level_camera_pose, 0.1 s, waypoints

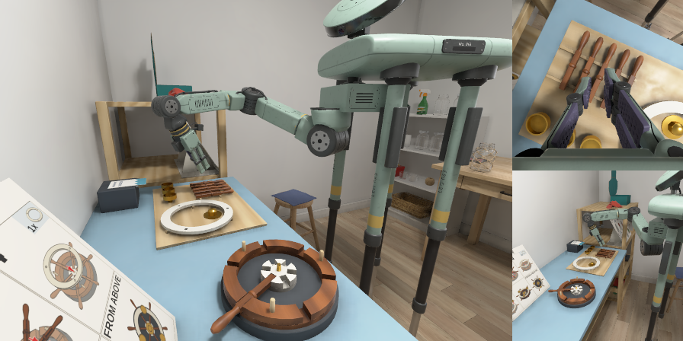R -208 227 852, 31 88 35, 75 0 -66, 18. Base. Camera 1144, 0 28 96, 100 0 0
R448557463531588535575500434018 B500500500

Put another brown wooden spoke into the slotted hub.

R442561477540588525554500416018
